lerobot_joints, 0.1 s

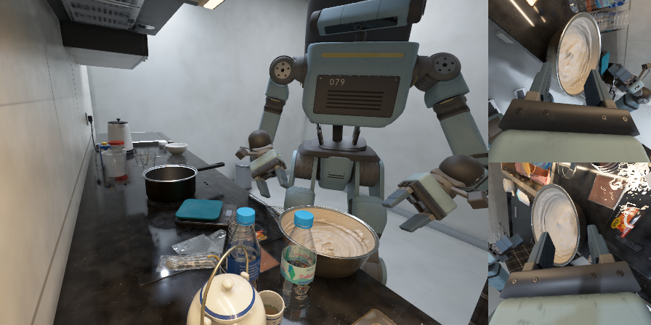R joints -5 12 -3 122 -149 68 31, 514 -240 157, 66 41 -63, -10 -78 -61, 54. L joints 22 22 -38 103 -126 57 37, 571 58 156, 35 -72 -60, -18 -68 72, 54. Torso joints 433. Camera 1119 -183 397, -94 -23 -27, -25 97 4
{"right_j1.pos": -4.8, "right_j2.pos": 11.7, "right_j3.pos": -3.2, "right_j4.pos": 121.6, "right_j5.pos": -149.2, "right_j6.pos": 68.0, "right_j7.pos": 30.8, "right_grip.pos": 58, "left_j1.pos": 21.9, "left_j2.pos": 22.3, "left_j3.pos": -37.7, "left_j4.pos": 103.2, "left_j5.pos": -126.4, "left_j6.pos": 56.7, "left_j7.pos": 36.6, "left_grip.pos": 58, "t1.pos": 433.3}

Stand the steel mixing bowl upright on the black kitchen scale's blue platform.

{"right_j1.pos": -4.6, "right_j2.pos": 10.7, "right_j3.pos": -3.5, "right_j4.pos": 120.1, "right_j5.pos": -149.4, "right_j6.pos": 67.9, "right_j7.pos": 31.6, "right_grip.pos": 58, "left_j1.pos": 21.6, "left_j2.pos": 21.7, "left_j3.pos": -37.7, "left_j4.pos": 102.9, "left_j5.pos": -129.2, "left_j6.pos": 57.6, "left_j7.pos": 40.0, "left_grip.pos": 58, "t1.pos": 433.4}
